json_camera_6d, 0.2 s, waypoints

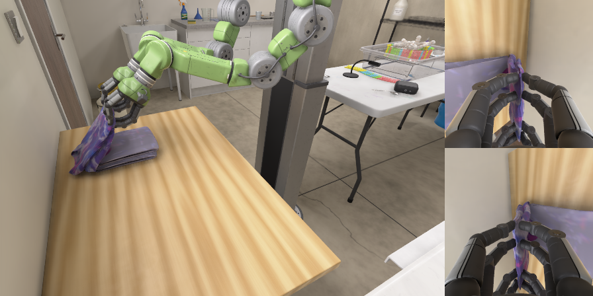R -389 -145 836, -63 76 14, 63 40 66, 1, tips 18 -11 145, 18 7 142, -18 7 143, -18 -11 145. L -335 -83 747, -63 76 14, -63 -40 -66, 1, tips 18 10 145, 18 -7 143, -18 -8 143, -18 11 145. Base. Camera 518, 1 -82 -57
{"right": {"position": [-0.389, -0.145, 0.836], "rotation": [-0.446, -0.506, 0.738, 0.633, 0.404, 0.660], "gripper": 0.001, "thumb": [0.018, -0.011, 0.145], "index": [0.018, 0.007, 0.142], "middle": [-0.018, 0.007, 0.143], "ring": [-0.018, -0.011, 0.145]}, "left": {"position": [-0.335, -0.083, 0.747], "rotation": [0.447, 0.510, -0.735, -0.631, -0.402, -0.663], "gripper": 0.001, "thumb": [0.018, 0.010, 0.145], "index": [0.018, -0.007, 0.143], "middle": [-0.018, -0.008, 0.143], "ring": [-0.018, 0.011, 0.145]}, "base": [0.000, 0.000, 0.000]}

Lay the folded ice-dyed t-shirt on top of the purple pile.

{"right": {"position": [-0.379, -0.140, 0.845], "rotation": [-0.447, -0.507, 0.737, 0.621, 0.418, 0.663], "gripper": 0.000, "thumb": [0.018, 0.012, 0.131], "index": [0.018, -0.021, 0.126], "middle": [-0.018, -0.021, 0.124], "ring": [-0.018, 0.024, 0.123]}, "left": {"position": [-0.325, -0.079, 0.757], "rotation": [0.452, 0.507, -0.733, -0.618, -0.414, -0.668], "gripper": 0.000, "thumb": [0.018, -0.012, 0.132], "index": [0.018, 0.023, 0.125], "middle": [-0.018, 0.022, 0.124], "ring": [-0.018, -0.023, 0.124]}, "base": [0.000, 0.000, 0.000]}
